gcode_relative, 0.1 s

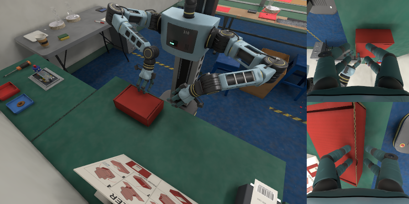R 450 -33 874, 38 1 -93, -93 -3 -38, 30, tips 19 -23 131, 19 24 130, -19 22 130, -19 -21 130. L 460 172 940, 2 -62 -78, 100 4 0, 33, tips 19 25 131, 19 -25 131, -19 -24 131, -19 25 131. Base. Camera 893 361 1489, -50 -37 -78, -58 81 -1

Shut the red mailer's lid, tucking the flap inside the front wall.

T1 G91 G1 X2.2 Y-1.6 Z13.1 A0.3 B0.5 C0.0 S28.8
T1 M100 (thumb) 0.0 2.0 0.5
T1 M100 (index) 0.0 -2.2 0.5
T1 M100 (middle) 0.0 -0.9 0.5
T1 M100 (ring) 0.0 1.1 0.5
T2 G91 G1 X3.4 Y21.0 Z-0.6 A1.7 B-2.1 C0.7 S6.2
T2 M100 (thumb) 0.0 -1.2 -0.1
T2 M100 (index) 0.0 1.3 -0.6
T2 M100 (middle) 0.0 1.7 0.0
T2 M100 (ring) 0.0 -1.3 -0.6
